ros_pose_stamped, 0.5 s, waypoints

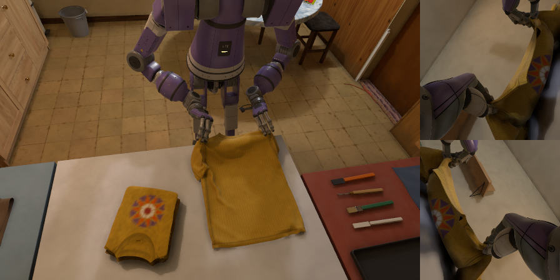R 337 -132 901, 89 -24 -40, 46 46 76, 0, tips 18 39 125, 23 51 126, 7 49 126, -12 47 122. L 337 135 901, 89 24 -40, -46 46 -76, 0, tips 17 -40 125, 22 -53 126, 6 -48 126, -12 -47 122. Base. Camera 948 -264 1695, -60 16 -79, 18 98 5
right_pose: {position: {x: 0.3371, y: -0.1324, z: 0.9007}, orientation: {x: 0.484, y: 0.682, z: 0.192, w: 0.513}}
right_gripper: {position: 0.0000}
right_thumb: {thumb_x: 0.0177, thumb_y: 0.0389, thumb_z: 0.1254}
right_index: {index_x: 0.0231, index_y: 0.0514, index_z: 0.1260}
right_middle: {middle_x: 0.0074, middle_y: 0.0490, middle_z: 0.1262}
right_ring: {ring_x: -0.0122, ring_y: 0.0469, ring_z: 0.1217}
left_pose: {position: {x: 0.3375, y: 0.1350, z: 0.9010}, orientation: {x: -0.485, y: 0.682, z: -0.191, w: 0.514}}
left_gripper: {position: 0.0000}
left_thumb: {thumb_x: 0.0168, thumb_y: -0.0404, thumb_z: 0.1254}
left_index: {index_x: 0.0222, index_y: -0.0530, index_z: 0.1264}
left_middle: {middle_x: 0.0055, middle_y: -0.0478, middle_z: 0.1255}
left_ring: {ring_x: -0.0123, ring_y: -0.0468, ring_z: 0.1219}
base: {forward: 0.0000, left: 0.0000, turn_left: 0.000}

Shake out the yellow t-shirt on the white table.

right_pose: {position: {x: 0.3276, y: -0.1282, z: 0.8816}, orientation: {x: 0.471, y: 0.691, z: 0.190, w: 0.515}}
right_thumb: {thumb_x: 0.0194, thumb_y: 0.0741, thumb_z: 0.1082}
right_index: {index_x: 0.0186, index_y: 0.0305, index_z: 0.1163}
right_middle: {middle_x: 0.0051, middle_y: 0.0384, middle_z: 0.1205}
right_ring: {ring_x: -0.0122, ring_y: 0.0472, ring_z: 0.1217}
left_pose: {position: {x: 0.3274, y: 0.1305, z: 0.8819}, orientation: {x: -0.472, y: 0.691, z: -0.190, w: 0.514}}
left_thumb: {thumb_x: 0.0195, thumb_y: -0.0749, thumb_z: 0.1078}
left_index: {index_x: 0.0188, index_y: -0.0312, index_z: 0.1161}
left_middle: {middle_x: 0.0052, middle_y: -0.0372, middle_z: 0.1198}
base: {forward: -0.0001, left: 0.0001, turn_left: 0.000}
